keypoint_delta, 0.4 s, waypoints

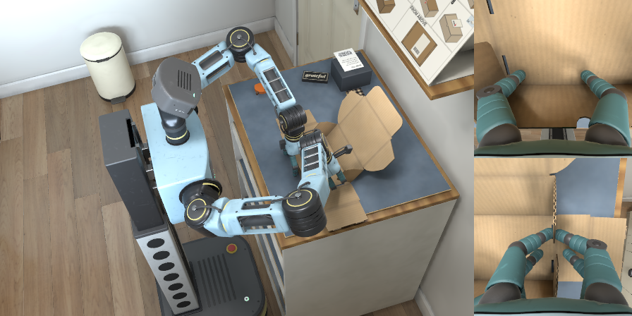R 187 1358 960, 35 93 11, 29 0 -96, 0, tips 19 -5 130, 19 9 127, -19 24 131, -19 -24 131. L 64 1394 1065, 3 100 0, 27 0 -96, 80, tips 19 48 131, 19 -48 131, -19 -49 132, -19 48 131. Base. Camera 1422, -8 78 62, 100 10 0

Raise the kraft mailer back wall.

R468532489525489507525489507t499508496i500488494m500500500r500501500 L504512500496501497492499505t501503499i500502501m500501499r500500500 B500500500
